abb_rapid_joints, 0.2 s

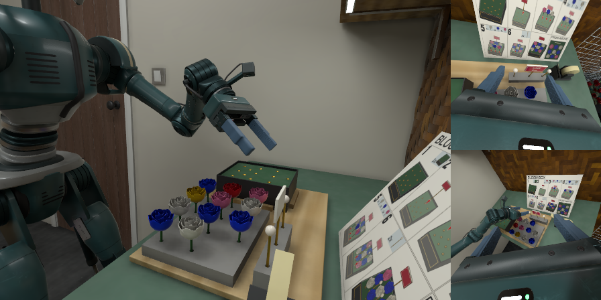R joints 67 63 -9 126 -85 89 30, 397 -232 492, 69 52 -50, 54 -83 -12, 110. L joints 54 11 -49 94 -158 77 39, 606 -5 224, 73 -27 -63, -30 -95 6, 84. Torso joints 413. Base. Camera 689 -475 322, -30 93 -23, 95 32 4
T_ROB_R: MoveAbsJ [67.1,62.7,-9.1,126.5,-85.1,88.7,30.0], vmax, fine, tool0;
T_ROB_R: g_MoveTo 110.0;
T_ROB_L: MoveAbsJ [54.3,11.4,-49.2,94.5,-158.0,77.4,39.3], vmax, fine, tool0;
T_ROB_L: g_MoveTo 84.0;
Set_torso [413.5];
Set_base [0.0,0.0,0.0];

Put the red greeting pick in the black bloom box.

T_ROB_R: MoveAbsJ [66.9,62.8,-8.9,126.6,-85.1,88.5,30.0], vmax, fine, tool0;
T_ROB_L: MoveAbsJ [63.8,3.9,-59.2,81.1,-157.4,80.1,49.9], vmax, fine, tool0;
Set_base [-0.1,0.1,0.0];
